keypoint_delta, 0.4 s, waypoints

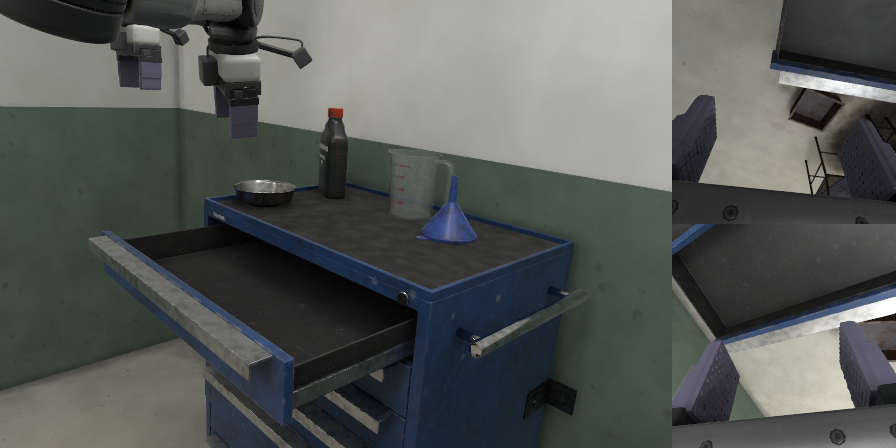R -150 65 805, -2 96 28, 43 26 -86, 77. L -387 25 1063, 0 100 0, 67 0 -75, 94. Camera 402, 1 27 96, 100 -6 0

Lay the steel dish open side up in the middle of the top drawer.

R471558632548503477473485552 L500500500
